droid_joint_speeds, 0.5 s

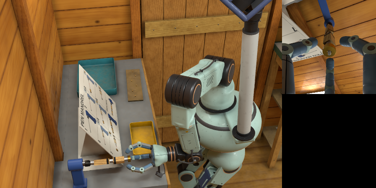R joints -56 59 133 -123 103 149, 385 252 127, 100 1 0, -1 66 75, 49, tips 0 -33 146, 29 14 146, -26 18 146. Torso joints 303. Base. Camera 406 1198 1219, -6 -77 -63, -99 10 -3

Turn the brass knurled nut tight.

[-0.08, 0.02, 0.04, 0.09, 0.01, 0.06, 0.65, 0.000, 0.003, 0.000, -0.002, 0.000, 0.000, 0.000, 0.000, 0.000, 0.000, 0.000, 0.000, 0.000]
